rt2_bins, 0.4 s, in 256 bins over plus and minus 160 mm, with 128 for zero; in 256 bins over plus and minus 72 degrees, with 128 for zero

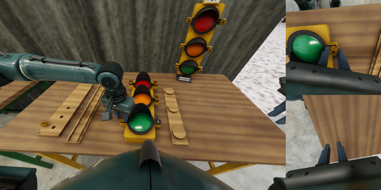R 320 -448 1023, 0 0 -100, 100 0 0, 20. L 338 105 950, 0 0 -100, 29 96 0, 24. Base. Head 3 44. Camera 111 4 1307, 72 4 -69, 5 -100 0

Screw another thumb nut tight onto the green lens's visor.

0 128 128 128 128 128 128 210 129 128 128 128 127 43 255 128 128 128 128 128
